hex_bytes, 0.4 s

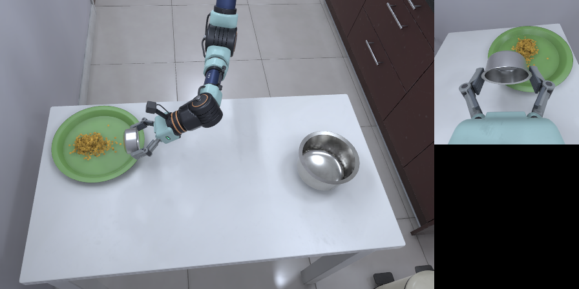R -182 839 508, -86 47 -17, -16 7 98, 83. Camera 939, 6 85 52, 100 -7 0

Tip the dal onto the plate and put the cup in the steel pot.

5F666A3F986D4D88923B4
